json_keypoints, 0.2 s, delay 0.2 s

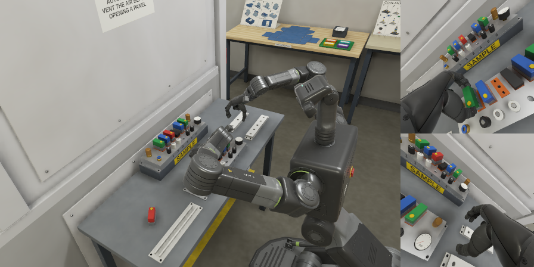R 494 -233 141, 0 1 -100, 100 1 0, 64, tips 15 7 124, 24 86 125, 6 87 125, -10 40 66, -21 39 60. L 490 101 92, 1 0 -100, -100 0 -1, 49, tips 14 -15 124, 24 -79 125, 8 -80 125, -10 -43 56, -22 -42 51. Base. Camera -56 893 970, 46 -66 -60, -84 -53 -6
{"right": {"points": [493.2, -234.0, 260.8, 451.4, -233.5, 140.7, 535.9, -232.7, 140.9], "thumb": [15.1, 6.9, 124.3], "index": [23.6, 86.3, 125.3], "middle": [6.4, 86.5, 125.4], "ring": [-9.6, 40.2, 65.9], "little": [-21.1, 39.0, 59.6]}, "left": {"points": [489.2, 101.0, 211.5, 455.1, 100.8, 91.3, 524.4, 100.7, 91.7], "thumb": [14.0, -15.2, 124.2], "index": [24.4, -79.2, 125.3], "middle": [7.6, -79.7, 125.1], "ring": [-10.0, -43.2, 55.8], "little": [-21.8, -41.7, 50.6]}, "base": [0.0, 0.0, 0.000]}

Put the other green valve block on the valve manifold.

{"right": {"points": [493.5, -233.7, 260.6, 451.6, -233.2, 140.5, 536.1, -232.5, 140.8], "thumb": [15.0, 7.1, 124.3], "index": [23.6, 86.4, 125.3], "middle": [6.4, 86.9, 125.4], "ring": [-9.6, 41.0, 65.8], "little": [-20.9, 38.9, 59.7]}, "left": {"points": [491.8, 101.0, 199.3, 464.0, 101.3, 79.4, 518.8, 101.7, 79.2], "thumb": [20.0, -62.3, 105.9], "index": [21.5, -54.1, 119.2], "middle": [6.1, -55.2, 117.7], "ring": [-10.1, -43.4, 55.6], "little": [-21.1, -40.9, 51.2]}, "base": [0.1, 0.0, 0.000]}
